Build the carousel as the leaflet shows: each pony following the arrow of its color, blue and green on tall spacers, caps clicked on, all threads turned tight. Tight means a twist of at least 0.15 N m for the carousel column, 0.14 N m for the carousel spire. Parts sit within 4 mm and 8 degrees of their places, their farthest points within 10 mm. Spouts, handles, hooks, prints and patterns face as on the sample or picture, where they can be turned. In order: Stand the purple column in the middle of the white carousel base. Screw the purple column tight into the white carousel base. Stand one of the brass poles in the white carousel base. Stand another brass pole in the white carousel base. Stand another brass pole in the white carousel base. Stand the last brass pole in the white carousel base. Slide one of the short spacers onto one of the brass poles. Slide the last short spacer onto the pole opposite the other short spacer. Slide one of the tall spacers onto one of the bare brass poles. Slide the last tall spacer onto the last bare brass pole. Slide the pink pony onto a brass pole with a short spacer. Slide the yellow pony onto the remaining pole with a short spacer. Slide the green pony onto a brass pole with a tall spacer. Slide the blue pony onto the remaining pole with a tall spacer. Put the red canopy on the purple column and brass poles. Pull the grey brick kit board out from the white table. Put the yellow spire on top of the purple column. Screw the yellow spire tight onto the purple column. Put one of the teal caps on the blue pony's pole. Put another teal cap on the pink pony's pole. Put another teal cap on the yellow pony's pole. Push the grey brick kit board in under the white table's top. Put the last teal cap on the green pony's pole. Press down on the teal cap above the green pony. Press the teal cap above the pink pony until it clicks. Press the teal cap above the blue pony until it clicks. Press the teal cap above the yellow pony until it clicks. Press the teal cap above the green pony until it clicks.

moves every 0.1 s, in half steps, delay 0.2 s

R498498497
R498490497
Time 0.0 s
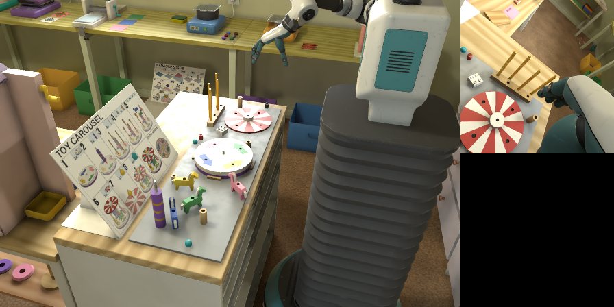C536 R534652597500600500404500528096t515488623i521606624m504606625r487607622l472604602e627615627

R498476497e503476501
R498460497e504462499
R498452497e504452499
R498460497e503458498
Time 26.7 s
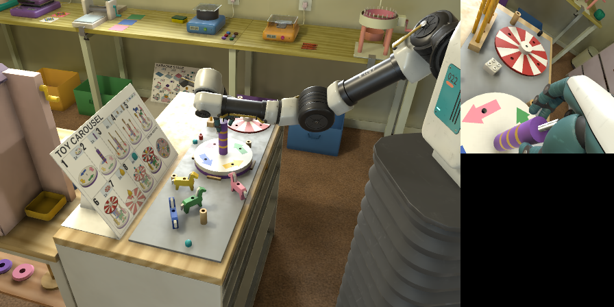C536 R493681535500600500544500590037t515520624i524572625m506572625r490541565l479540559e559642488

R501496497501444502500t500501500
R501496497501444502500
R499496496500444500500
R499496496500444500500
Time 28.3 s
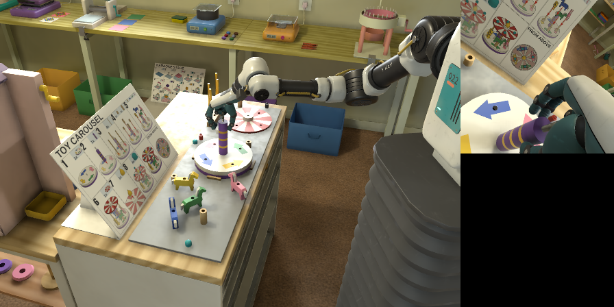C536 R491681533501600500401500512036t515521624i524573625m506572625r490540566l478540559e595637524

R499496498500422500500
R500496500500422500500
R501496497500420500500
R501496497500418500500
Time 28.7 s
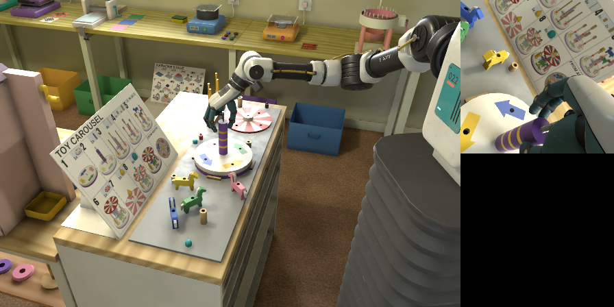C536 R491681533500600501410501456037t515521624i524573625m506572625r490540566l478540559e590631528

R499496496500422500500
R501496494500434500500
R503496493500454500500
R503496493500478500500t499502500
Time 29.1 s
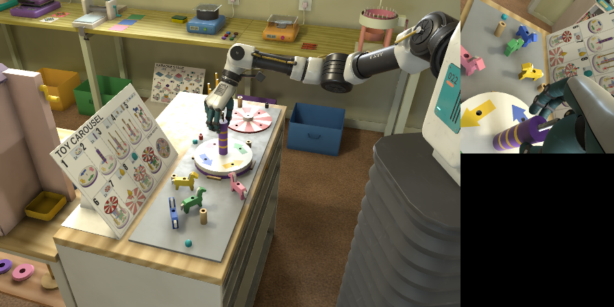C536 R491681533499600500446500416037t515520624i524573625m506572625r490540566l478540559e573629521

hold
Rt499503500
R503498498t499503500i500499500
Rt500501500i500496500m500496500
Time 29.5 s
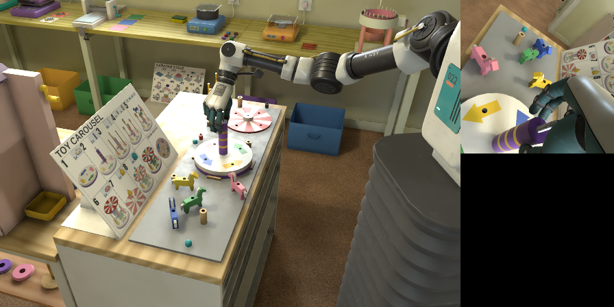C536 R491680533499600500454500411038t515519625i524573625m506572625r490540566l478540559e570628519

hold
Ri500496500m500496500
Ri500496500m500496500
Ri500496500m500496500
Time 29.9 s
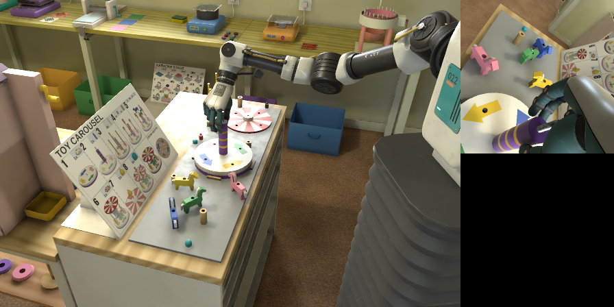C536 R491681533500600500454500411035t515519625i524569625m506569625r490540566l478540559e570628519

Ri500496500m500496500
Ri500495500m500496500
Ri500495500m500496500
Ri500495500m500496500
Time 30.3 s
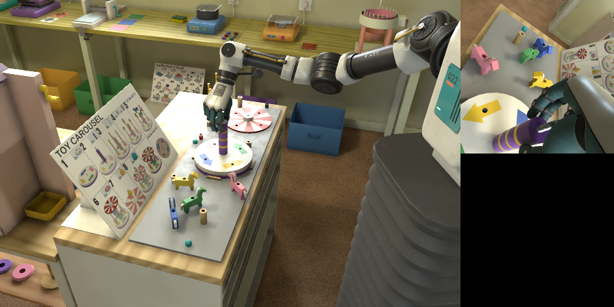C536 R491681533500600500454500411030t515519625i524563625m506564625r490540566l478540559e570628519

Ri500495500m500496500
Ri499500500m500496501
Rm500496501
Rm500498500
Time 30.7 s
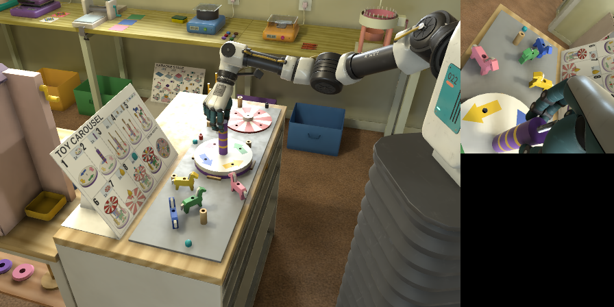C536 R491681533500600500454500411026t515518625i524560626m506559625r490540566l478540559e569628519

Rt500508499i500495499m500499498
R503496498t501513498i500493498m500497497r500500497l501500498
Rt500511498i500494499
R503496498500514500500t501511498m500496498r500500497l501500497
R504496499500534500500r500500497
R506496501500548500500t501511498i499494498r500500497l500500498
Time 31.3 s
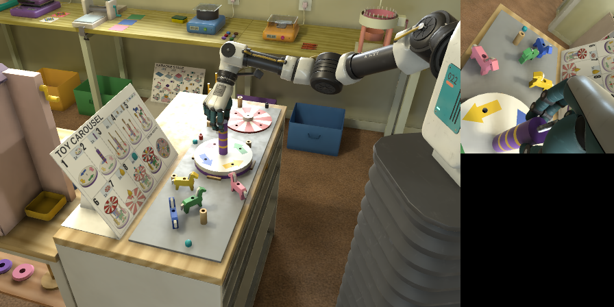C536 R491681533500600500453500412024t515520625i524560626m506559625r490540564l479540557e571628519

R506496501500554500500t502512498r500500497l500500498
R506496501500554500500t503512498i498493498m500494498r500500497l500501498
R506496501500554500500t504513498i498492498l500501498
R507496500500554500500i498492497m500493497r500501497l500501498
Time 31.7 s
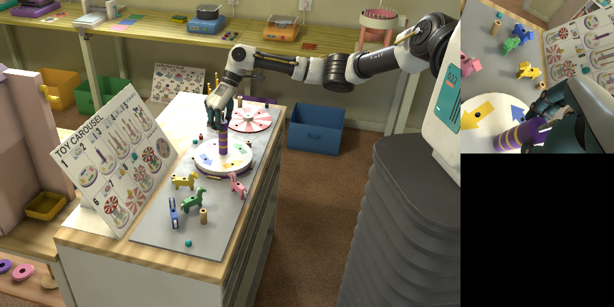C536 R491681533500600500426500432023t513521624i525560626m506559625r490540560l479540555e584630526

R507496500500552500500i498491497l500501498
R507496500500554500500t504512498l500501498
R507496500500554500500r499501499
R507496500500554500500
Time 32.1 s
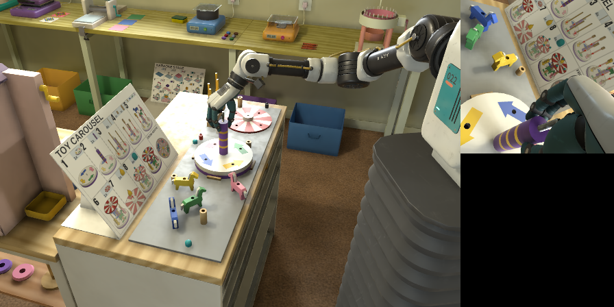C536 R491681534500600500406500465023t514522624i524561626m506560625r490541557l478541552e593631529

R507496500502554499500
R507496500502554499500t504511498i498490497r500502499
R507496500502554499500
R507496500500554500500
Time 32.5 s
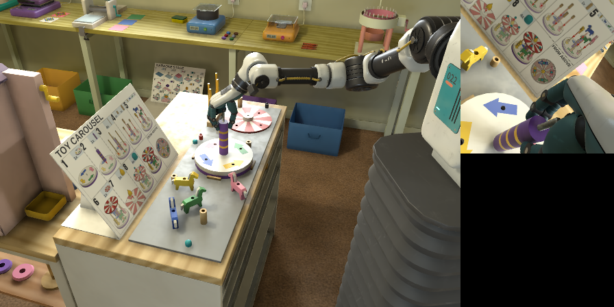C536 R492681534500600500400500503023t515522625i524561626m506560625r490542557l478542551e597635527

R509496499500554500500
R509498499502554499500
R506498498501554497500
R506498498501568497500
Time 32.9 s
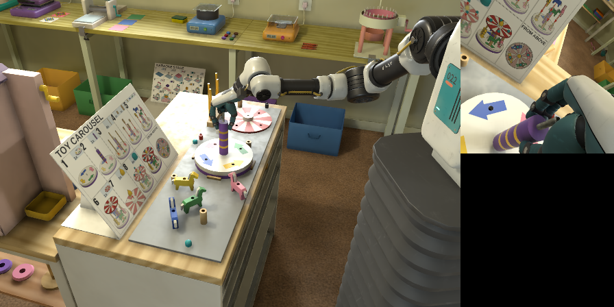C536 R492681535499600500408499540023t517523625i524562627m506560625r490543556l478542551e595642520

R506498498501588497500
R506498498501602497500t500511498
R505498497501608497500t499511498i498488496
R503498498501608497500
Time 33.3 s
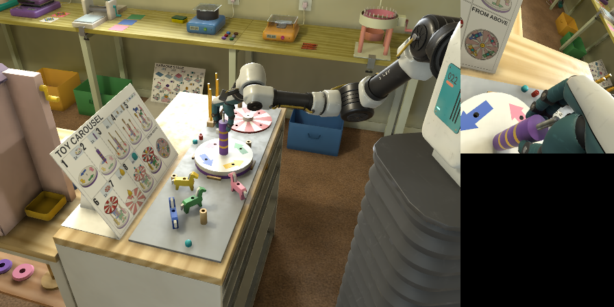C536 R493681535499600500442500582023t518522625i524562627m506559625r490543556l478542551e584650504

R502498496501608497500
R502498496501610497500
R502498496502608499500t503514497i498492497m500495498
R501496494502594499500
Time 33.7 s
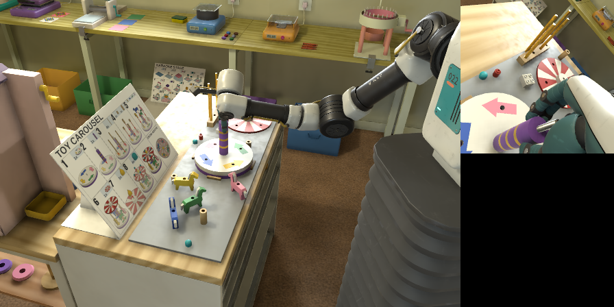C536 R493681535500600500516500599023t514521625i524560626m506558625r490543556l478542551e564646490

R501496494500574500500
R499496496500546500500
R499496498500520500500
Rt506514498
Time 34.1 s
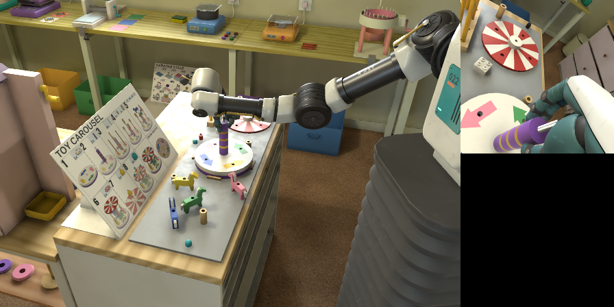C536 R494681535500600500569500572023t513521624i523560626m507559625r490543556l478542551e551634486

R499496498
Rt506513498
Rt503506499i499496499m500497499
Rt499500500i500501500m500501500
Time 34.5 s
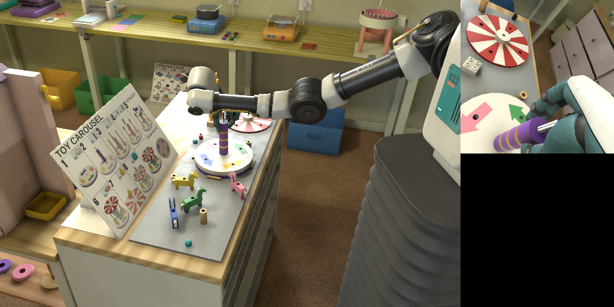C536 R494681535500600500573500569023t514521625i523560626m507559625r490543556l478542551e550633486

Rt500498500i500502500m500503500
Rt500496500i500504500m500504500
Rt501494500i500512500m500512500r500498502l500499502
Rt501497500m500513500r500499504l501498503
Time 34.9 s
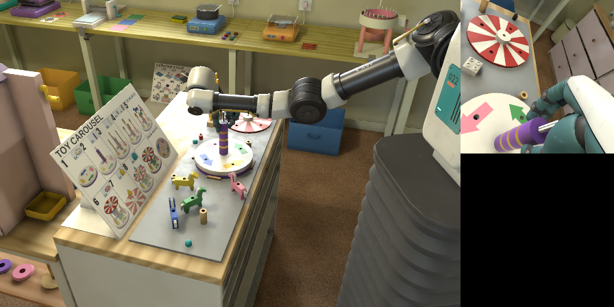C536 R493681535500600500573500569029t513519625i523562626m507562625r490543556l478542551e550633486

Rt501503500i500507500m500509500r500497504l501498505
Rt501506500m500502500r500499506l500499503
R503496498500486500500r500499503
R503496498500466500500r500500502l500500502
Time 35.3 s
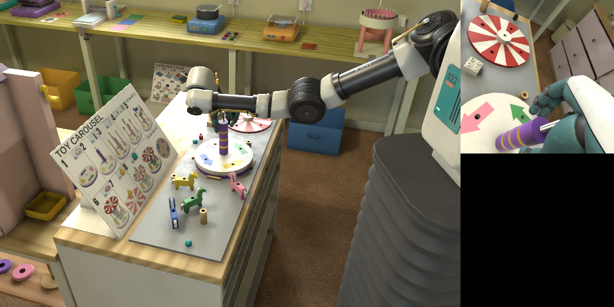C536 R493681535500600500573500569040t514518625i524572626m507574625r490540561l479539555e550633486

R502496496500438500500m500499500r500500502
R501496497500414500500
R499496496500412500500r500500502l501500502
R501496494500428500500r500500502
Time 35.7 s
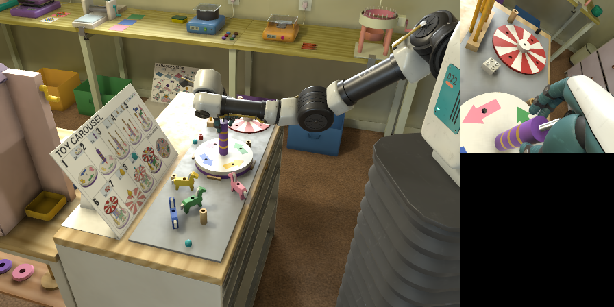C536 R493681535500600500539500592037t515521625i524572626m506572625r490540564l478539557e560643488

R499496496500442500500
R501496497500446500500l500500501
R501496497501446502500
R501496497501448502500
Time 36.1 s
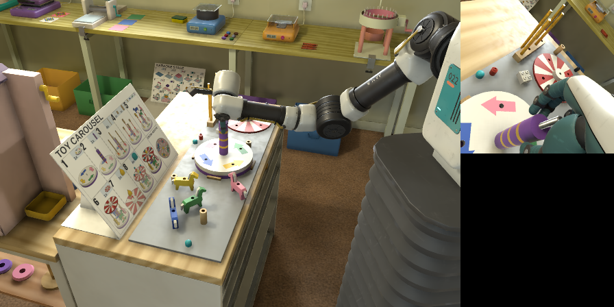C536 R493681534501600500493500600036t515521625i524572626m506572625r490540566l479539559e572650493

R501498494500448500500
R502496496500448500500
R502496496500448500500
R501496497498446501500
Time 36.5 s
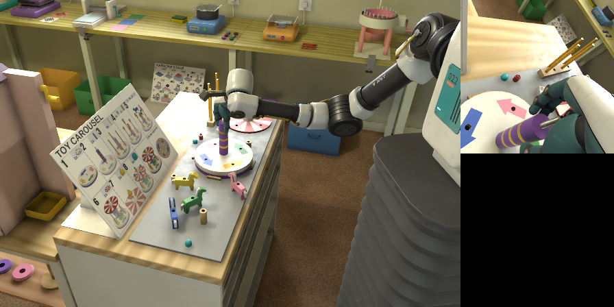C536 R492681534501600500456500590036t515521625i524572626m506572625r490540566l479539559e582651500

R499496496498446501500
R499496496498446501500
R499498496500434500500
R501498497500414500500
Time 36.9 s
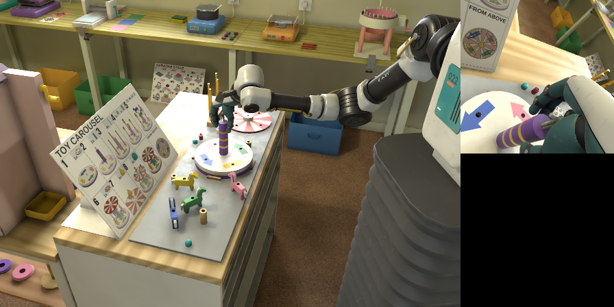C536 R492681533500600500425500566036t515521625i524572626m506572625r490540566l479539559e590648511

R502496499499406503500
R502494499499410503500
R502496499498416501500
R499496498500422500500
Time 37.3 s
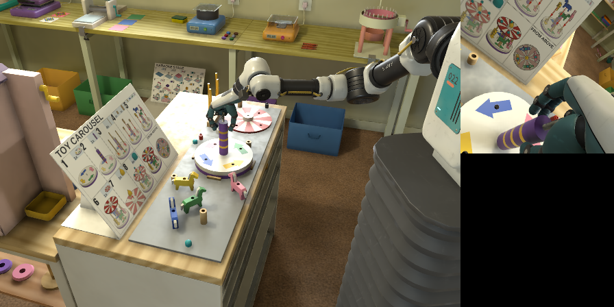C536 R492681533500600501400500509036t515521625i524572626m507572625r490540566l479539559e597636525

R499496498500424500500
R499496498500424500500
R501496497500420500500
R502496496500418500500
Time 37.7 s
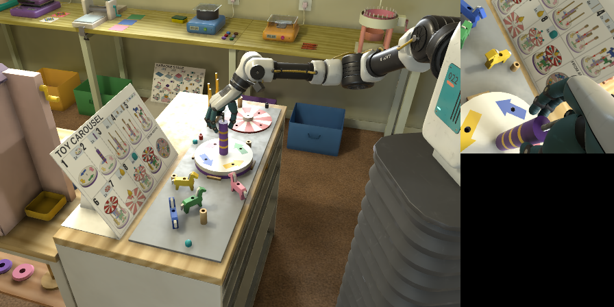C536 R492681533500600501411501454036t515521625i523572626m507572625r490540566l479539559e590630528

R501496494500424500500
R501496494500436500500
R503496493500456500500
R502496496500480500500
